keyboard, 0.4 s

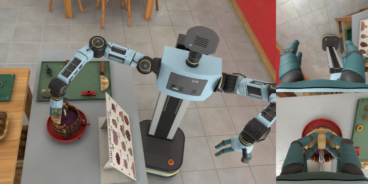R -311 1268 801, -17 99 -2, -8 0 100, 15, tips 19 -16 130, 19 15 131, -19 15 130, -19 -16 131. L 534 1040 489, 0 100 0, -98 0 20, 112, tips 19 66 131, 19 -66 131, -19 -66 131, -19 66 131. Base. Camera 1453, 9 79 60, 99 -11 0

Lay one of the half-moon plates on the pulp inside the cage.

R> d11 f11 x15
